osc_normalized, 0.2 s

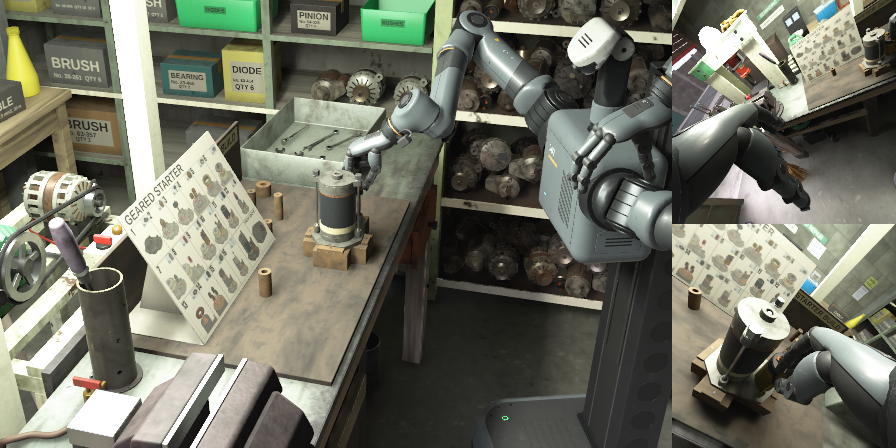R 539 -148 962, 8 1 -100, 93 -35 7, 5, tips 15 36 123, 24 57 124, 6 58 125, -13 41 57. L 207 421 1249, 0 1 -100, -100 0 0, 96, tips 17 13 122, 29 -106 123, 6 -107 125, -18 -107 121. Base. Camera 737 1583 1848, -7 -87 -49, -100 8 -1

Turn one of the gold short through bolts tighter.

[0.006, 0.007, 0.001, -0.021, 0.038, -0.352, 1.00, -0.001, 0.012, -0.001, 0.000, 0.000, 0.000, 0.000, -0.009, -0.003, 0.000, 0.006, -0.007, 0.000, 0.000, 0.000, 0.000, 0.000, 0.000, -1.00, 0.000, 0.000, 0.000, 0.000, 0.000, 0.000, 0.000, 0.000, 0.000, 0.000, 0.000, 0.000, 0.000, 0.000, 0.000]
